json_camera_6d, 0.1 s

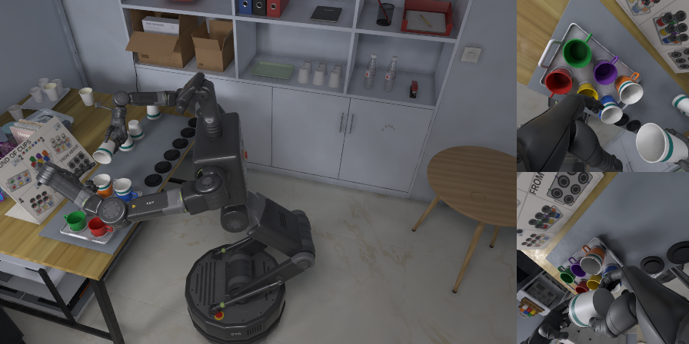R -654 -114 1809, -11 73 -68, 1 68 73, 49, tips 15 13 125, 24 77 125, 6 77 125, -10 40 64, -22 39 59. L -670 18 1685, 51 -38 77, 12 -86 -50, 93, tips 15 7 124, 23 -100 125, 6 -101 125, -10 -40 66, -21 -39 60. Base. Camera 2094, -1 -75 -66
{"right": {"position": [-0.654, -0.114, 1.809], "rotation": [-0.994, -0.075, 0.079, 0.007, 0.680, 0.733], "gripper": 0.049, "thumb": [0.015, 0.013, 0.125], "index": [0.024, 0.077, 0.125], "middle": [0.006, 0.077, 0.125], "ring": [-0.010, 0.040, 0.064], "little": [-0.022, 0.039, 0.059]}, "left": {"position": [-0.670, 0.018, 1.685], "rotation": [-0.854, -0.347, 0.388, 0.121, -0.858, -0.500], "gripper": 0.093, "thumb": [0.015, 0.007, 0.124], "index": [0.023, -0.100, 0.125], "middle": [0.006, -0.101, 0.125], "ring": [-0.010, -0.040, 0.066], "little": [-0.021, -0.039, 0.060]}, "base": [0.000, 0.000, 0.000]}

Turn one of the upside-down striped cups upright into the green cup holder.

{"right": {"position": [-0.652, -0.113, 1.807], "rotation": [-0.993, -0.082, 0.087, 0.006, 0.698, 0.716], "gripper": 0.046, "thumb": [0.015, 0.015, 0.125], "index": [0.023, 0.075, 0.125], "middle": [0.006, 0.076, 0.125], "ring": [-0.010, 0.040, 0.064], "little": [-0.021, 0.039, 0.059]}, "left": {"position": [-0.668, -0.005, 1.705], "rotation": [-0.942, -0.229, 0.247, 0.036, -0.798, -0.602], "gripper": 0.093, "thumb": [0.015, 0.007, 0.124], "index": [0.023, -0.101, 0.125], "middle": [0.006, -0.101, 0.125], "ring": [-0.010, -0.040, 0.066], "little": [-0.021, -0.039, 0.060]}, "base": [0.000, 0.000, 0.000]}
